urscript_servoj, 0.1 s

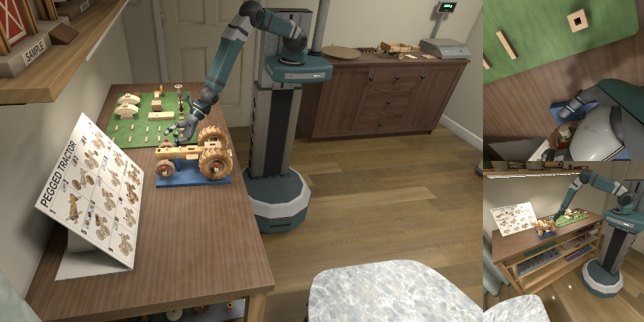R joints 56 60 89 -17 -170, 446 -614 925, 47 -88 -8, 8 13 -99, 22, tips 15 25 124, 21 89 125, 6 34 76. Torso joints 716. Base. Camera 1473 -533 1560, -79 17 -59, 18 98 4
servoj([0.9803, 1.0396, 1.5517, -0.3032, -2.9729])
rq_move(198)
set_thumb([0.015, 0.025, 0.124])
set_index([0.021, 0.089, 0.125])
set_middle([0.006, 0.034, 0.076])
set_torso([0.716])
set_base([0.000, 0.000, 0.0000])

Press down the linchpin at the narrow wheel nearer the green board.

servoj([0.9796, 1.0428, 1.5480, -0.3031, -2.9723])
set_thumb([0.015, 0.026, 0.124])
set_middle([0.005, 0.034, 0.075])
set_base([0.000, 0.000, -0.0001])
